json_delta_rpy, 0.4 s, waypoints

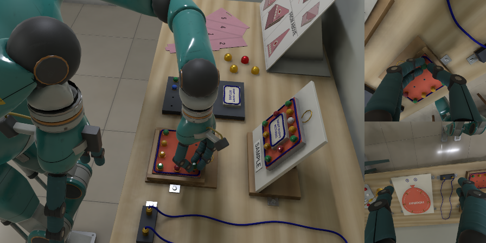R 359 -415 264, 0 0 -100, 0 100 0, 126, tips 0 -75 146, 12 74 147, -12 74 147. L 499 -133 47, 1 1 -100, -67 -74 -1, 5, tips 0 12 146, 12 -9 147, -12 -11 147. Base. Camera 544 -755 744, -9 73 -68, 99 15 3

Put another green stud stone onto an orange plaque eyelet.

{"left": {"position": {"x": 0.0, "y": 0.0, "z": -4.0}, "rotation": {"roll": -0.4, "pitch": 0.0, "yaw": 0.1}, "grip": 0.00, "thumb": {"thumb_x": 0.0, "thumb_y": -2.9, "thumb_z": -1.1}, "index": {"index_x": 0.0, "index_y": 2.9, "index_z": 0.2}, "middle": {"middle_x": 0.0, "middle_y": 1.4, "middle_z": -0.5}}}
